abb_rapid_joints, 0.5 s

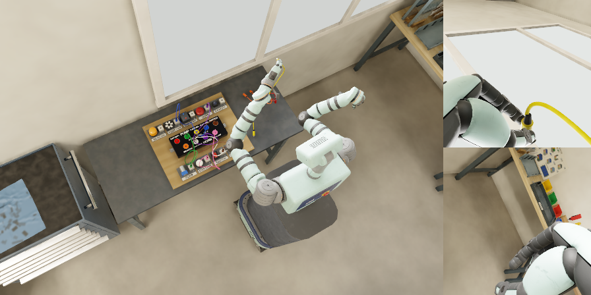R joints 69 5 65 133 -36 -122 8, 270 -521 1058, -25 -4 -97, 17 -99 0, 11, tips 13 23 104, 13 55 105, 5 37 62. L joints 78 16 -25 88 39 -31 24, 590 -124 1311, 64 -71 -31, -11 31 -95, 2, tips 12 -29 104, 13 -48 106, 5 -38 53. Torso joints 242. Base. Camera -61 668 2694, 26 -22 -94, -47 -88 7
T_ROB_R: MoveAbsJ [68.6,4.7,65.2,132.6,-36.1,-121.8,8.1], vmax, fine, tool0;
T_ROB_R: g_MoveTo 10.6;
T_ROB_R: Set_thumb [13.0,22.7,104.2];
T_ROB_R: Set_index [13.1,55.3,104.9];
T_ROB_R: Set_middle [5.5,36.5,62.2];
T_ROB_L: MoveAbsJ [78.2,15.9,-25.1,88.4,39.5,-31.1,23.6], vmax, fine, tool0;
T_ROB_L: g_MoveTo 1.6;
T_ROB_L: Set_thumb [12.2,-28.8,104.4];
T_ROB_L: Set_index [13.3,-47.8,106.1];
T_ROB_L: Set_middle [5.2,-38.1,52.8];
Set_torso [242.0];
Set_base [0.0,0.0,0.0];

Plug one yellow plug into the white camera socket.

T_ROB_R: MoveAbsJ [68.6,4.7,65.3,132.6,-36.1,-121.9,8.1], vmax, fine, tool0;
T_ROB_R: Set_thumb [12.7,22.9,104.0];
T_ROB_R: Set_index [12.6,55.9,104.7];
T_ROB_R: Set_middle [5.5,36.6,62.2];
T_ROB_L: MoveAbsJ [100.5,18.1,-26.3,67.6,52.2,-29.3,20.7], vmax, fine, tool0;
T_ROB_L: g_MoveTo 0.0;
T_ROB_L: Set_thumb [16.3,-52.1,94.4];
T_ROB_L: Set_index [18.1,-24.6,95.1];
T_ROB_L: Set_middle [5.2,-38.1,52.7];
Set_base [0.0,0.1,0.0];
